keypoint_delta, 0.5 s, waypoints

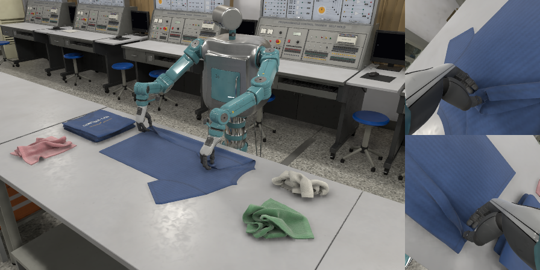R -302 767 1749, 30 86 42, -50 52 -69, 18, tips 15 31 124, 21 61 126, 5 66 125. L 29 771 1348, 15 97 19, 57 -24 78, 19, tips 15 -31 124, 21 -63 126, 3 -66 126. Base. Camera 1598, 0 42 91, 100 0 0

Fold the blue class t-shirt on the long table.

R498472497475535465442523419t500488500i500514499m499510500 L496483494484513480456499440t500512500i500488499m501490498 B500500500
